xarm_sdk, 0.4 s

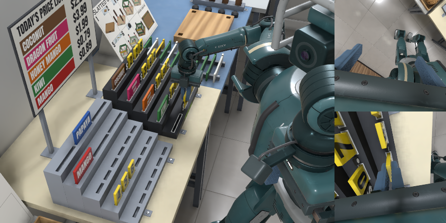R 189 -511 68, 0 0 -100, -86 51 0, 7. L 269 318 543, 0 0 -100, 0 -100 0, 110. Base. Camera 516 598 1025, -17 -73 -67, -98 21 1
right.set_servo_cartesian([189.1, -511.4, 68.4, 179.9, -0.2, -120.8])
right.set_gripper_position(55)
left.set_servo_cartesian([268.5, 318.2, 543.1, 180.0, -0.1, 0.0])
left.set_gripper_position(850)
base.move(0.0, 0.0, 0.0)

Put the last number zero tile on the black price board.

right.set_servo_cartesian([189.1, -511.2, 57.5, 179.9, -0.2, -120.8])
right.set_gripper_position(0)
base.move(-0.1, 0.0, 0.0)
